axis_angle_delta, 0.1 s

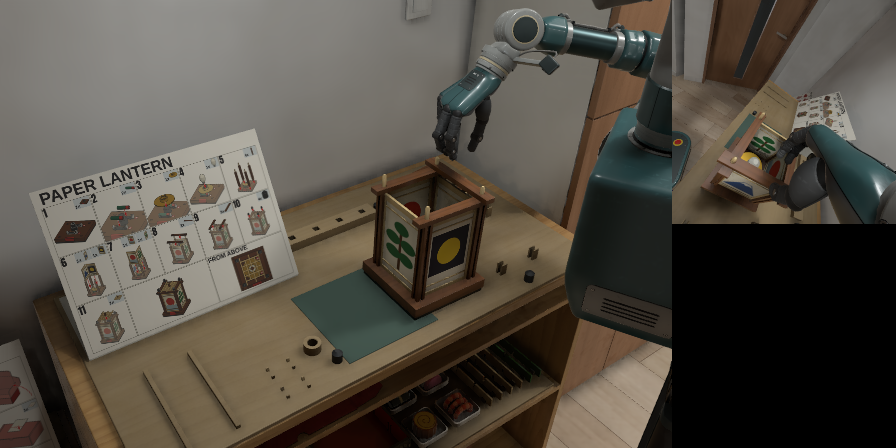R 368 -264 290, 0 4 -100, 52 86 4, 35, tips 14 22 125, 24 72 126, 6 71 125, -10 40 66, -22 39 60. Base. Camera 50 780 881, 39 -71 -58, -88 -48 0

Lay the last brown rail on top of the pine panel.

position: 2.7 -2.5 2.8; rotation: -0.06 0.00 -1.00 7.4; gripper: 3.5; thumb: 0.0 0.0 0.0; index: 0.0 0.0 0.0; middle: 0.0 0.0 0.0; ring: 0.0 0.0 0.0; little: 0.0 0.0 0.0
